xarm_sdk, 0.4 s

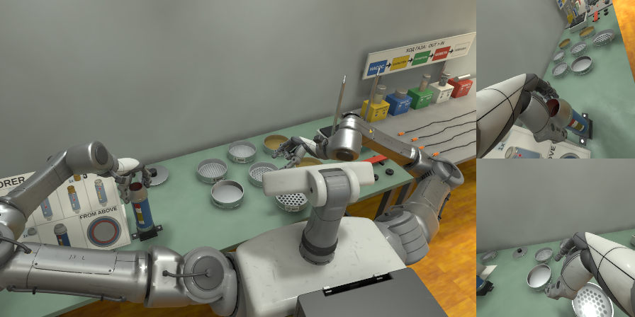R 503 -98 983, 5 74 -68, 100 -7 1, 36, tips 13 15 134, 16 87 135, 7 47 80, -11 43 71. L 505 361 958, -1 1 -100, -75 66 1, 65, tips 12 -10 134, 25 -92 136, 6 -92 135, -11 -44 71. Base. Camera -304 260 1711, 75 -20 -63, -26 -97 1
right.set_servo_cartesian([502.9, -98.3, 983.3, 179.5, -47.5, 86.4])
right.set_gripper_position(294)
right.move_thumb(12.7, 14.7, 133.8)
right.move_index(16.2, 86.8, 135.4)
right.move_middle(6.8, 46.8, 80.1)
right.move_ring(-10.8, 43.2, 71.0)
left.set_servo_cartesian([505.2, 361.1, 958.2, 179.5, 0.0, -131.4])
left.set_gripper_position(536)
left.move_thumb(12.0, -10.2, 133.8)
left.move_index(25.4, -91.7, 135.6)
left.move_middle(6.3, -91.9, 135.0)
left.move_ring(-10.9, -43.6, 70.9)
base.move(0.0, 0.0, 0.0)

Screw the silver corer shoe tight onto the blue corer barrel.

right.set_servo_cartesian([503.4, -98.6, 983.0, 179.6, -47.6, 86.3])
right.move_thumb(12.9, 14.8, 133.8)
right.move_index(16.2, 86.9, 135.4)
right.move_middle(6.8, 47.2, 79.7)
right.move_ring(-10.7, 43.1, 71.0)
left.set_servo_cartesian([505.9, 360.9, 959.4, 180.0, 0.3, -127.1])
left.move_thumb(11.5, -10.0, 134.0)
left.move_index(25.4, -91.8, 135.6)
left.move_middle(6.4, -92.3, 134.9)
left.move_ring(-10.9, -43.7, 70.6)
base.move(0.1, 0.0, 0.0)
